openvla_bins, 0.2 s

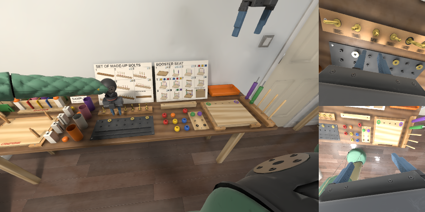R 331 -281 457, 0 75 66, 92 -26 30, 110. L -282 47 808, 0 75 67, 99 -7 8, 33. Base. Camera 617, 0 -75 -66

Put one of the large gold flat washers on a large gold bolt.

127 128 128 128 128 128 255 104 139 116 128 128 128 76 128 128 128
